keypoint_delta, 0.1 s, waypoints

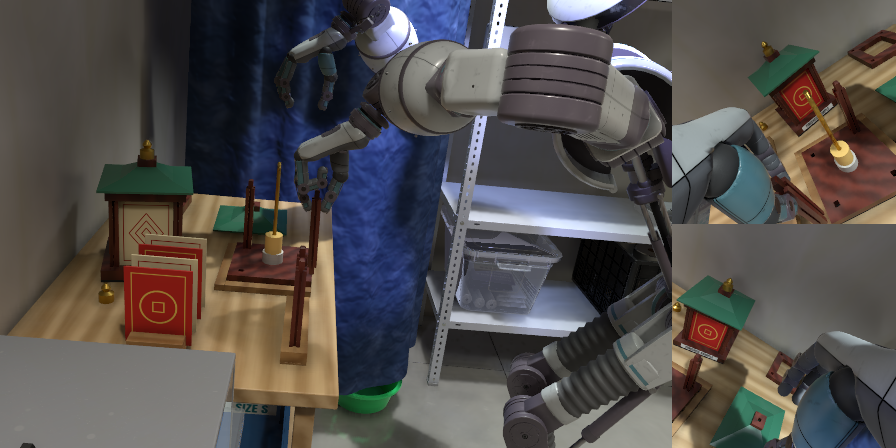R -41 280 1514, 1 100 0, -100 1 -2, 55, tips 21 20 153, 30 96 155, 6 96 155. L 6 414 1196, 1 100 -1, 100 0 5, 2, tips 21 -43 153, 24 -76 155, 9 -55 79. Base. Camera 1410, 4 35 93, 100 -10 0

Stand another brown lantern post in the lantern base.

R500500501504500499495500499t500500500 L504495575495499502504499503t501491498i501509498m500500500 B500500500
